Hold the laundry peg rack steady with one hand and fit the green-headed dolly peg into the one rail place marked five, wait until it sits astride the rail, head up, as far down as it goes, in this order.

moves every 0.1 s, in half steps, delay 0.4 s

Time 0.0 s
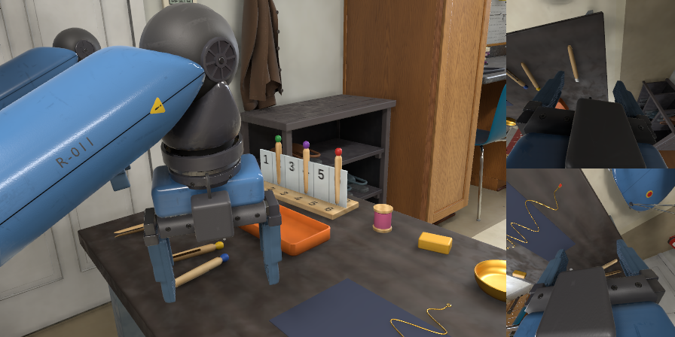C518 R492561339501599516401504484094e434529279 L438561427515599506472499596094e374527371

hold
B502504498
B507515494
B513529488
B518540483
B522547479
B524551478
B523549479
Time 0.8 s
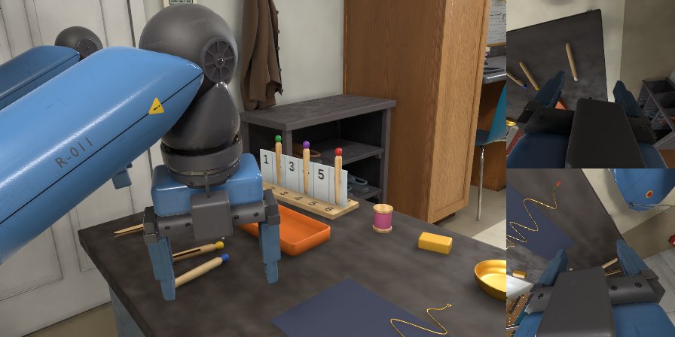C518 R491561341501599517401504485094e433529281 L439561430515599506474498596094e374527374

B520541482
B515530486
B508517492
hold
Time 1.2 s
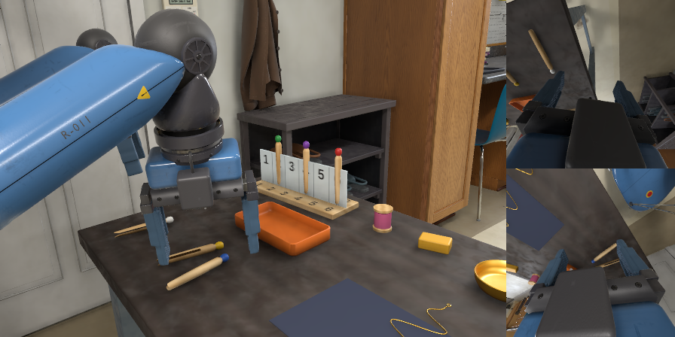C518 R486561358503599516401504491094e425529299 L439562450516599504480499598094e372527395

hold
hold
hold
hold
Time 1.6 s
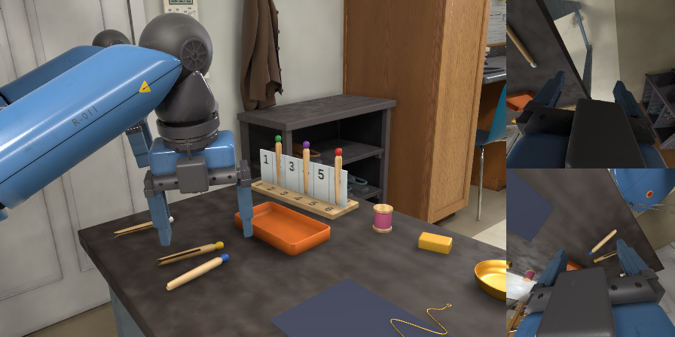C518 R485562367503599516400504494094e421529313 L441562461516599503483499599094e372527411

hold
hold
hold
hold
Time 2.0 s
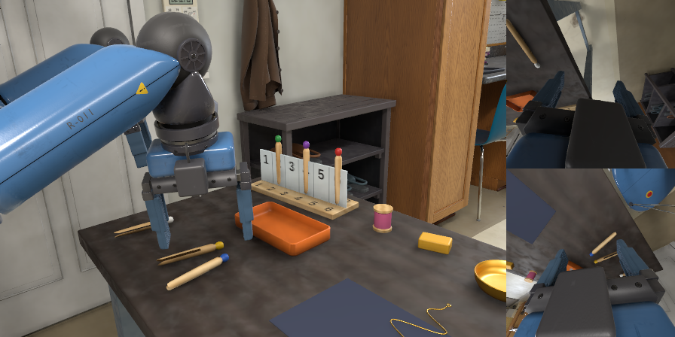C518 R485561365503599516400504494094e421529312 L441561459516599504483498599094e372527410

hold
R505492509500494498500 L502498500500506500500
R513480522501486496494 L506496503500514500500
R523466537499476494500 L511492506502524500500
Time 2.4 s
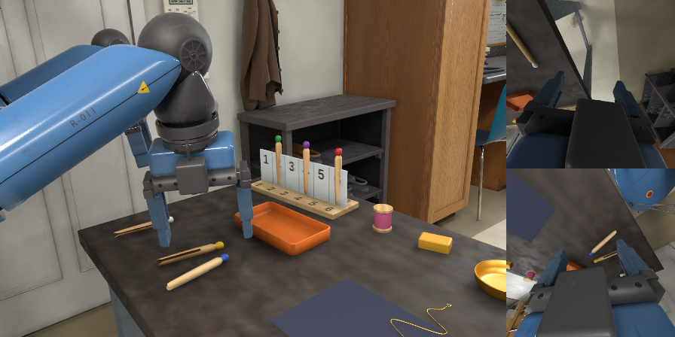C518 R485561366503599516400504494094e421529313 L441562460516599504483499599094e371527410

R535452551499464490488 L517488506502534498500
R545438569500452486500 L525482507502548498500
R552430582498442482494 L531478508505560497500
R553430588498438482500 L535476511505572497500
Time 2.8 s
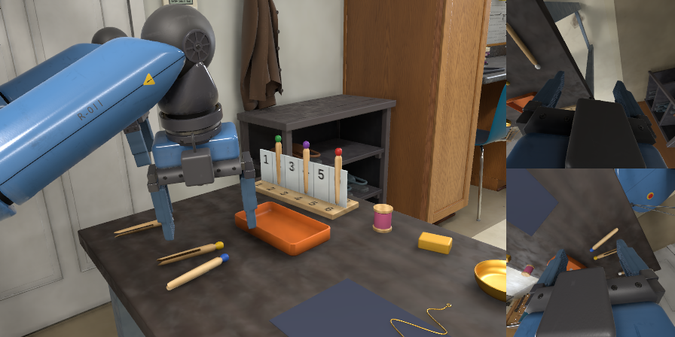C518 R487558369504599517401506487093e423529314 L442561460516599503491498600094e372527411

R550434592497438479493 L539474513507580495500
R546438593497440479500 L541474514507582491500
R540440594495438479494 L541474512507584491500
R534444593495438479500 L541476512510584489500
